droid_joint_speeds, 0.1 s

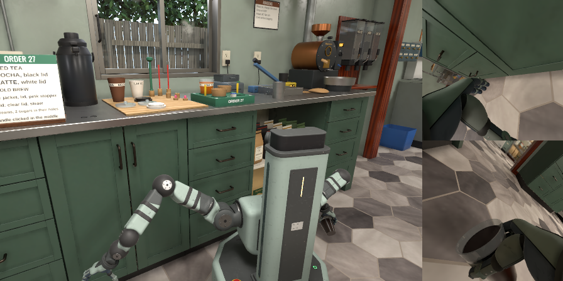R joints 134 66 0 98 54 21 37, 338 -587 133, 13 4 -99, -17 -98 -6, 76, tips 13 -6 104, 17 85 105, 3 79 106, -11 78 103. L joints 170 50 -116 95 -46 1 -13, 29 720 290, 1 0 -100, -35 -94 0, 81, tips 13 22 97, 18 -100 98, 3 -101 99, -11 -101 95. Torso joints 49. Base. Camera -830 489 1131, 92 -23 -30, -24 -97 1

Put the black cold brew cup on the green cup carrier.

[1.25, 0.14, -1.17, 0.39, -0.54, 0.32, -0.26, 0.25, 0.000, 0.000, 0.000, 0.000, 0.000, 0.000, 0.000, 0.000, 0.000, 0.000, 0.000, 0.000, 0.00, 0.00, 0.00, 0.00, 0.00, 0.00, 0.00, 0.00, 0.000, 0.000, 0.000, 0.000, 0.000, 0.000, 0.000, 0.000, 0.000, 0.000, 0.000, 0.000, 0.001, 0.000, 0.000, 0.00]
